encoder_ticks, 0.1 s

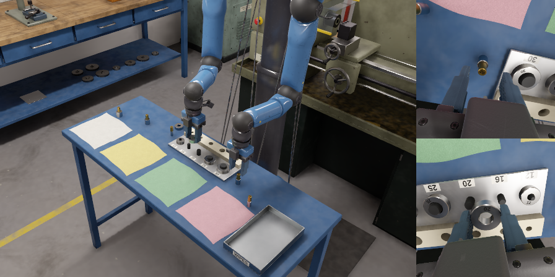R joints -28 2 103 -1 -103 28, 434 -44 91, 0 0 -100, 0 -100 0, 43. L joints 0 -2 104 0 -101 0, 455 214 77, 0 -1 -100, 0 -100 1, 46. Torso joints 816. Base. Camera 1488 921 1141, -62 -52 -59, -66 75 3
1731,2069,3219,2041,872,2362,43,2046,2027,3237,2052,897,2051,46,816,0,0,2048

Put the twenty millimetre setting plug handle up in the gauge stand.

1704,2098,3185,2043,878,2389,33,2051,2026,3204,2049,932,2045,46,816,0,0,2048
